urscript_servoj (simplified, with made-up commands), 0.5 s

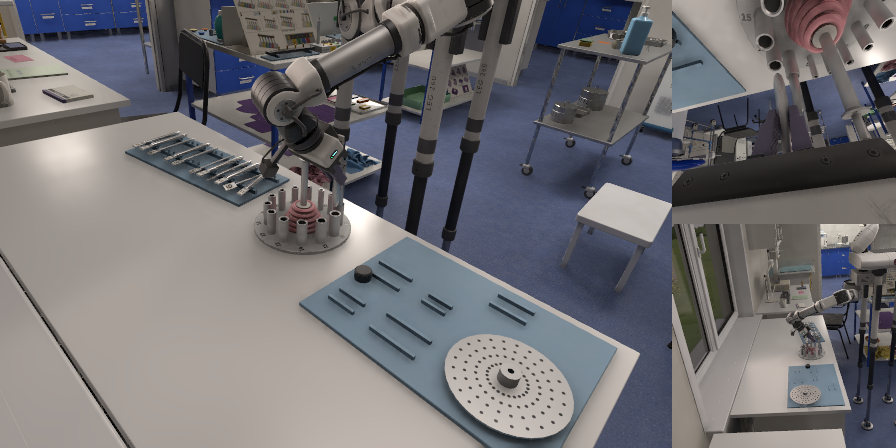R joints -71 106 114 101 63 102 -20, 554 228 146, -64 2 -77, -3 -100 0, 15. Torso joints 648. Base. Camera 1138 751 529, -64 -56 -53, -69 72 7
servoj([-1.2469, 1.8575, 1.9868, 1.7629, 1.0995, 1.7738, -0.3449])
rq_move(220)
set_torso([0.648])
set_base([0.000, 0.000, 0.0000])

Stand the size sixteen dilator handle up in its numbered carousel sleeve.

servoj([-1.2248, 1.8029, 2.0328, 1.7379, 1.1465, 1.7381, -0.3469])
rq_move(255)
set_base([0.000, 0.000, -0.0001])
